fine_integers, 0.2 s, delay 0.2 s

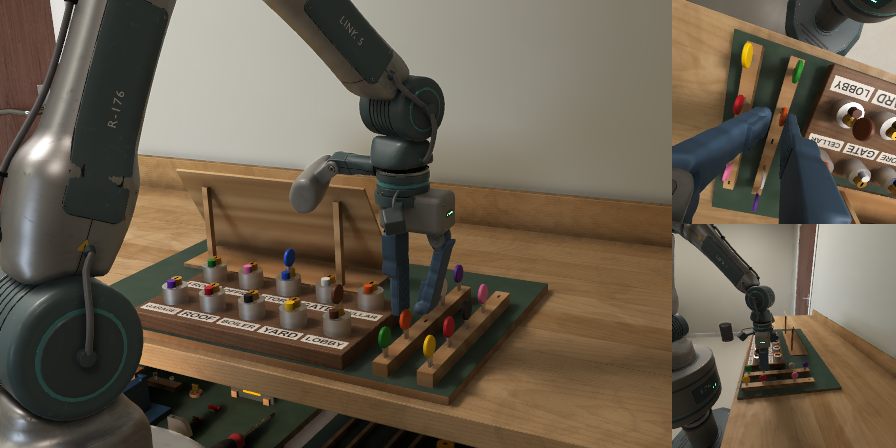R 476 3 74, 0 0 -100, -34 94 1, 18. Camera -228 -723 498, 61 74 -30, 76 -65 -5
47638,325,7353,5428,-30905,-88,1800

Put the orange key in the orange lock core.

47733,136,5190,5426,-30923,-87,1800
